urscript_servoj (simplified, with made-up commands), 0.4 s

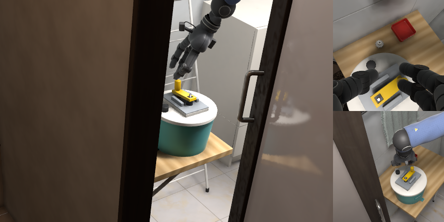R joints 125 37 -126 111 -75 -4 -87, 816 -303 287, 35 -25 -90, -43 -90 9, 33, tips 0 -28 176, 15 27 178, -15 27 178. Torso joints 636. Base. Camera 1647 1128 1083, -42 -75 -50, -89 44 10
servoj([2.1788, 0.6410, -2.1928, 1.9335, -1.3033, -0.0758, -1.5238])
rq_move(200)
set_thumb([0.000, -0.028, 0.176])
set_index([0.015, 0.027, 0.178])
set_middle([-0.015, 0.027, 0.178])
set_torso([0.636])
set_base([0.000, 0.000, 0.0000])

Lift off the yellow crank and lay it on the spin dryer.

servoj([2.2344, 0.5750, -2.2990, 2.1000, -1.3694, -0.2619, -1.0126])
rq_move(201)
set_index([0.015, 0.026, 0.178])
set_middle([-0.015, 0.026, 0.178])
